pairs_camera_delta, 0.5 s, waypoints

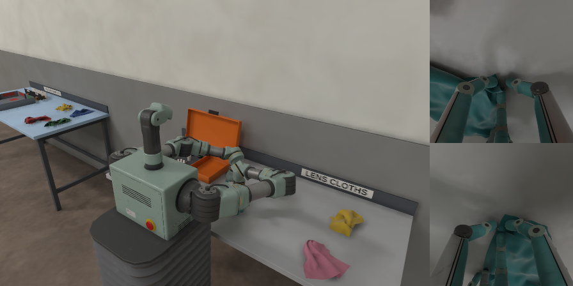R 118 344 1485, -1 90 43, -99 -8 14, 18, tips 0 -18 146, 15 8 146, -14 8 146. L 107 278 1623, 0 90 44, 80 -26 54, 18, tips 0 18 146, 15 -8 146, -14 -8 146. Base. Camera 966, 1 -90 -43

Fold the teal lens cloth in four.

R: position x=-2 y=-1 z=+6 rotation rx=-0.1 ry=+0.0 rz=+0.1 grip=-17 thumb thumb_x=+0 thumb_y=+16 thumb_z=-7 index index_x=-19 index_y=-11 index_z=-11 middle middle_x=+19 middle_y=-11 middle_z=-11 | L: position x=+0 y=+4 z=-4 rotation rx=-0.2 ry=+0.0 rz=+0.1 grip=-18 thumb thumb_x=+0 thumb_y=-13 thumb_z=-4 index index_x=-14 index_y=+7 index_z=-6 middle middle_x=+14 middle_y=+7 middle_z=-5 | base forward=+0 left=+0 turn_left=+0.0
